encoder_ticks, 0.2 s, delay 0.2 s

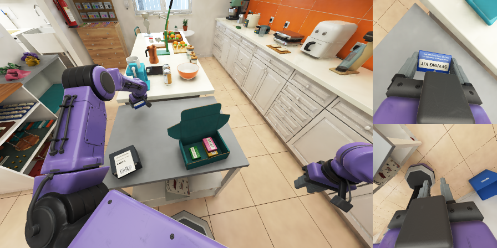R joints 85 82 99 127 -51 -114 82, 400 -319 1009, 1 -1 -100, 0 -100 1, 29. L joints 123 25 -9 68 -38 -38 82, 616 578 957, 25 47 -85, 89 -45 1, 79. Torso joints 784. Base. Head 22 49. Camera 123 30 1497, 61 25 -75, 37 -93 0
3014,2986,3171,3488,1464,749,2980,29,3451,2333,1947,2825,1620,1612,2984,79,784,0,0,2048,2297,2603

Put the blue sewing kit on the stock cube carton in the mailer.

3015,2987,3172,3489,1466,749,2979,29,3651,2150,1837,3212,1554,1752,3139,75,783,0,0,2048,2296,2603
